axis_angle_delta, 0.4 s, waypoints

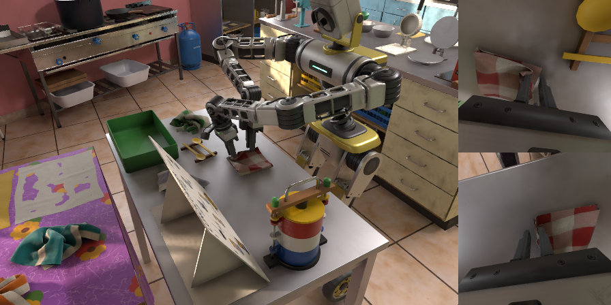R 328 -106 25, 10 14 -98, 1 99 14, 17. L 415 -100 24, -21 9 -97, -1 -100 -9, 18. Base. Camera 904 879 757, -36 -75 -56, -89 46 -4

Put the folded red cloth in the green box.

right position: 0.0 -1.5 1.1; rotation: 1.00 -0.06 -0.01 2.1; gripper: 1.8
left position: 0.0 -1.4 1.1; rotation: -1.00 -0.01 -0.01 3.4
base: -0.1 0.0 0.0
